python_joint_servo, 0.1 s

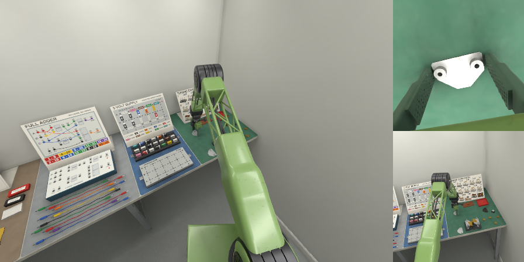R joints -11 65 84 0 31 72, 962 178 11, 0 0 -100, -87 -49 0, 76. Torso joints 816. Base. Head -1 44. Camera 23 193 919, 72 -1 -69, -2 -100 0
arm.servo_j([-0.195, 1.133, 1.474, -0.003, 0.534, 1.251])
arm.gripper.move(0.076)
torso.move(0.816)
base.move(0.000, 0.000, 0.000)
head.move(-0.020, 0.760)

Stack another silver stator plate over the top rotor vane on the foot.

arm.gripper.move(0.062)
head.move(-0.023, 0.760)
